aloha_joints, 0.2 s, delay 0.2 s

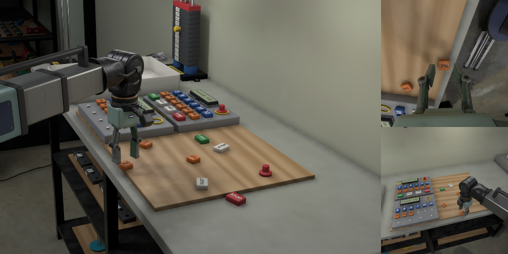R joints -27 92 93 93 0 -92 103, 623 298 49, 0 0 -100, -97 -25 0, 43. Torso joints 617. Base. Camera 169 -889 618, 44 82 -36, 89 -46 3
[-0.479, 1.601, 0.093, 0.093, 0.001, -1.604, 1.802, 0.44, 0.617, 0.000, 0.000, 0.000]

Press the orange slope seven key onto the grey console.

[-0.479, 1.574, 0.093, 0.093, 0.001, -1.576, 1.801, 0.03, 0.617, 0.000, 0.000, 0.000]
